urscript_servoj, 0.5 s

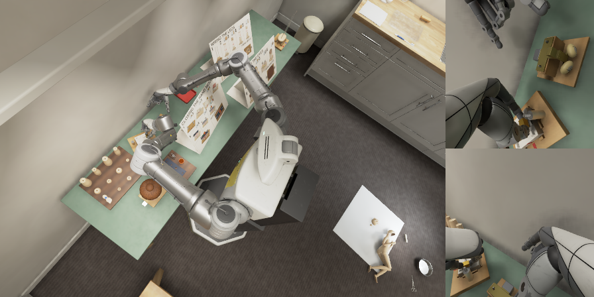R joints 61 56 -89 86 110 -11 17, 692 -197 868, -15 58 -80, 97 26 0, 74, tips 9 -10 133, 17 112 134, 6 47 81, -11 43 72. L joints 82 9 -119 77 46 -61 80, 663 -37 816, 5 49 -87, -91 38 16, 4, tips 16 -36 134, 18 -63 136, 7 -49 67, -11 -47 60. Torso joints 809. Base. Camera 214 351 2151, 2 -39 -92, -86 -48 19
servoj([1.0717, 0.9701, -1.5485, 1.5081, 1.9223, -0.1901, 0.2948]) # right
rq_move(73) # right
set_thumb([0.009, -0.010, 0.133]) # right
set_index([0.017, 0.112, 0.134]) # right
set_middle([0.006, 0.047, 0.081]) # right
set_ring([-0.011, 0.043, 0.072]) # right
servoj([1.4389, 0.1556, -2.0819, 1.3418, 0.8070, -1.0687, 1.3990]) # left
rq_move(246) # left
set_thumb([0.016, -0.036, 0.134]) # left
set_index([0.018, -0.063, 0.136]) # left
set_middle([0.007, -0.049, 0.067]) # left
set_ring([-0.011, -0.047, 0.060]) # left
set_torso([0.809])
set_base([0.000, 0.000, 0.0000])

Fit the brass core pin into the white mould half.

servoj([1.0707, 0.9695, -1.5475, 1.5074, 1.9224, -0.1904, 0.2938]) # right
rq_move(74) # right
set_middle([0.007, 0.047, 0.081]) # right
servoj([1.3843, 0.1517, -2.0522, 1.3308, 0.7032, -1.1328, 1.4041]) # left
rq_move(255) # left
set_thumb([0.014, -0.045, 0.131]) # left
set_index([0.019, -0.053, 0.132]) # left
set_base([0.000, 0.000, 0.0003])
